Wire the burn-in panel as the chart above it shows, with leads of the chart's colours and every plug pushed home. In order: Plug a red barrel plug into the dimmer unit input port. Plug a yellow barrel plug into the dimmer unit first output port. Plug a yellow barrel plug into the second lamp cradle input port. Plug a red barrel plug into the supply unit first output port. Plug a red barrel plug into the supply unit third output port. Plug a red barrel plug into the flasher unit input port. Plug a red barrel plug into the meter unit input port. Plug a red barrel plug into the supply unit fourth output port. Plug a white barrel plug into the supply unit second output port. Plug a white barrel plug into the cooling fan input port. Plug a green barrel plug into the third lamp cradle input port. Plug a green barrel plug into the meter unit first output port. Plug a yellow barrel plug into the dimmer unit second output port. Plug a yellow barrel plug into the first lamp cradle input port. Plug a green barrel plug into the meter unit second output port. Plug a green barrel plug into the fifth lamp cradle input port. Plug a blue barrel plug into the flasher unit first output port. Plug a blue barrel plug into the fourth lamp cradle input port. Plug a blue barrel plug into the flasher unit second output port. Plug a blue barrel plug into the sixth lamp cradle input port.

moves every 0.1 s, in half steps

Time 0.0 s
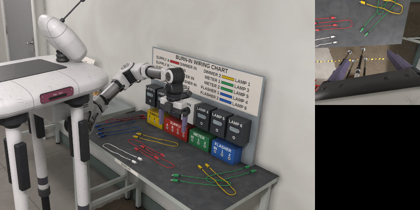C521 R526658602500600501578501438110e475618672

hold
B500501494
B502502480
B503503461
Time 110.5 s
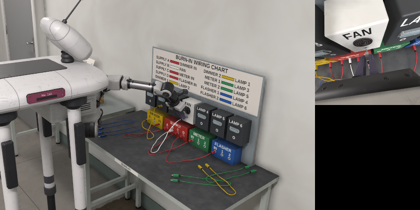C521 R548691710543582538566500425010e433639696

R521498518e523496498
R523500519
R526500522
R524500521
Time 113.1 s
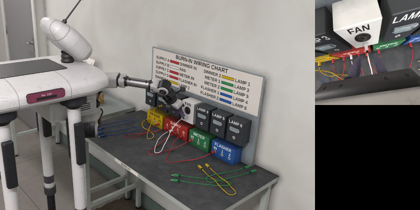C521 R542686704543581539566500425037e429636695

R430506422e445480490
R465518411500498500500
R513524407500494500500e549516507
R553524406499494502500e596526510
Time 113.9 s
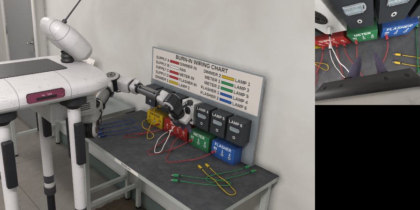C521 R552693669540582541572500430037e450637693

R572526417500494500500e616506465
R571530416500494500500e613514459
R571530416500494500500e608514453
R572528414501494498500e609520443
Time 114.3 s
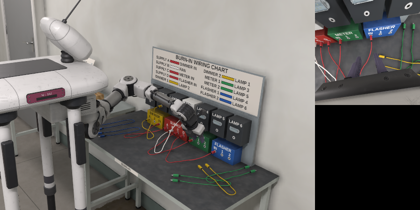C521 R567699653538582544575501434037e473639685

R572524414501494498500e603522437
R572522414500492500500e596522432
R571522416498492499500e593524424
R576524420500494500500e586526420
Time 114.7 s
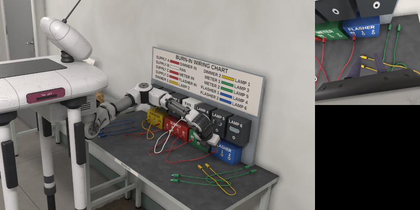C521 R582704636536582546579500438037e493643671

R580524424500494500500e581528414
R590522434500494500500e575530409
R596522448500494497500e566530406
R602524466500496497500e559534406
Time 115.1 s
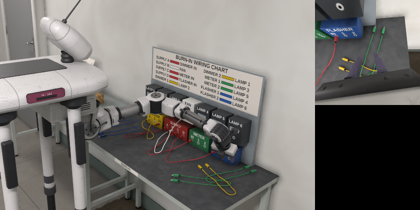C521 R600708624533582547581501442037e509649653

R602526484500496497500e548534409
R593534521e537538429
R580538557e523540454
R565538578500500500500e513540469
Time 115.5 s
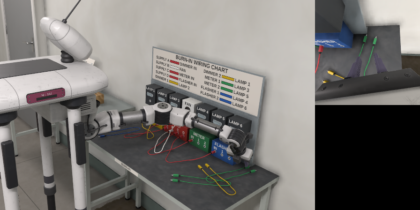C521 R618715629532582548583501444037e516657638

R553534574e508534472
R539524559
R529516546
R518508525
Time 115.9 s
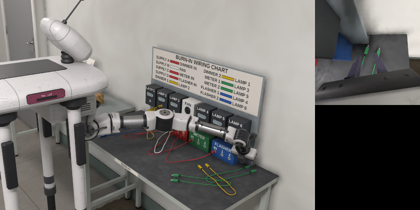C521 R625720640532582548583501444037e518662632

R508506512
hold
hold
hold
R504512514500500497500
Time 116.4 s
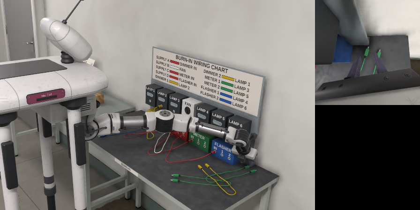C521 R625721641532582548582501443037e519663631

R508526522500502497500
R509534526
R510530516
R508522509
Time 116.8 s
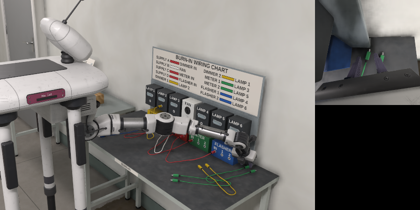C521 R627726645534581548582500443037e519667630

R506514505
R502508504
hold
hold
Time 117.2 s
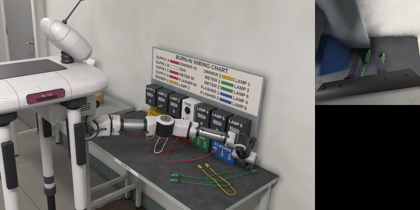C521 R628728646534581548582499443037e519669628

hold
R500500500500500500463
hold
hold
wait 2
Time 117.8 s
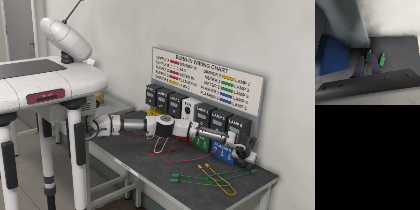C521 R628728646534581548582499443012e519669628

hold
R498498499
R492488488
R481476473
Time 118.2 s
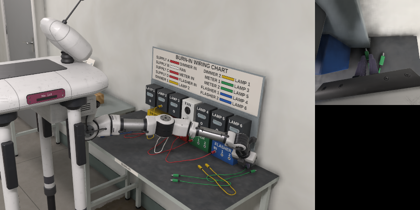C521 R627727645534581548582499443010e519668630

R466462456
R457452443
R448442435500502503500e485442540
R442436433500506503500
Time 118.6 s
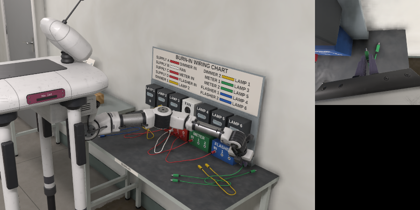C521 R619718634534581547581499442010e516660639

R438428440500514503500
R436422451499522502500
R436414464500528500500e461436561
R438410468500530500500
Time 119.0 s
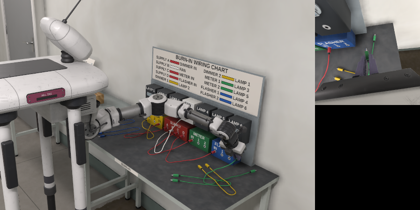C521 R607703624541581542573500431010e510648650

R436410470499530502500
R438410471500532503500
R438410471500532503500e454448542
R438410468499532502500e453446537
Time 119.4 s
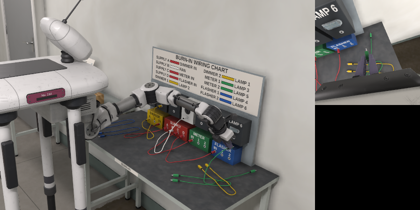C521 R594685618548581533556500417010e501637660

R438410468500532500500e456464536
R438410471500534500500e462488539
R438410471502534494500
R438408471503532490500e463494534
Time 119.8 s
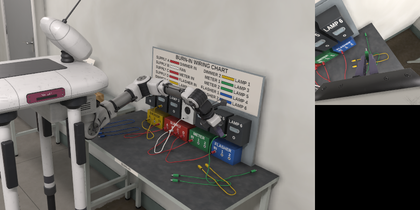C521 R582667612556580521536500407010e492632668

R436408470504532485500e469502531
R438408471504532485500
R442406472503532484500
R445402475501528483500
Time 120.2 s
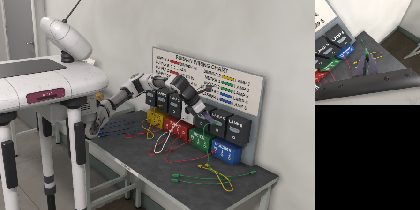C521 R569649606568573510515500401010e485631673

R457394479500522482500e468476513
R472390487501516480500e477472502
R486384491501508480500e502486491
R495384496500504479500e510488485
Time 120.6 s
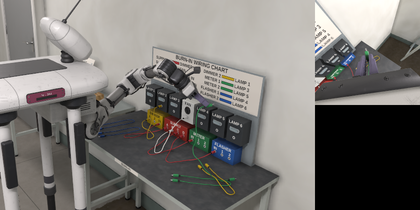C521 R563627603578563503503500400010e481627675

R498384499500500479500
R500382500501500477500e507474480
R498380499501500477500e516480474
R503382500500500479500
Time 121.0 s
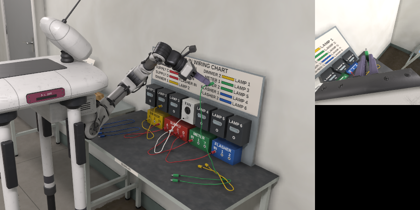C521 R562603602586551502502500400010e484623670

R502384501500498484500
R498384499500500487500e515464458
R498396499e517466455
R500412500
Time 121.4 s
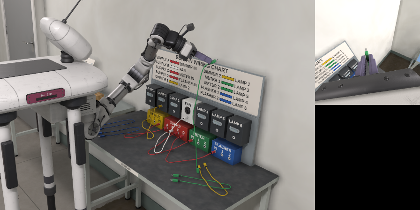C521 R562580602590544502502500400010e486616663

R502432501
R498450499
R500474500
R500492500500500500500
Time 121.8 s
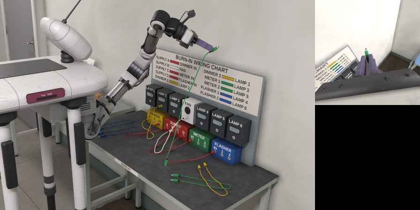C521 R562570602590543502503500400010e486610658

hold
R500500500
hold
hold
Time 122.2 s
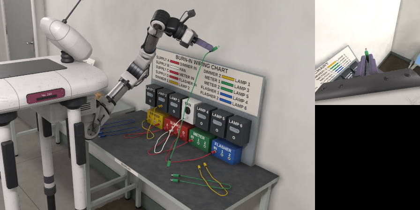C521 R562570602590543502503500400010e486610658

hold
hold
hold
hold
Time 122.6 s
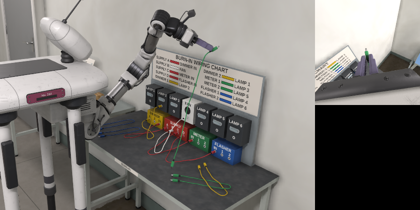C521 R562570602590543502503500400010e486610658

hold
hold
hold
hold
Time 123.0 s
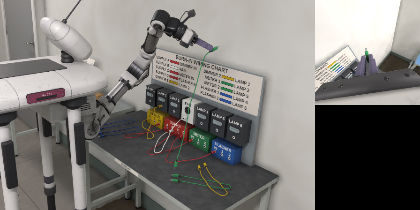C521 R562570602590543502503500400010e486610658

hold
hold
hold
hold
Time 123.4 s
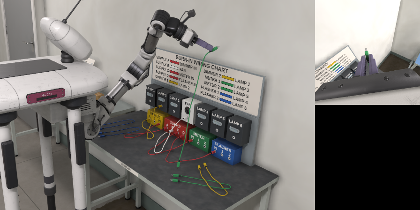C521 R562570602590543502503500400010e486610658

hold
hold
hold
hold
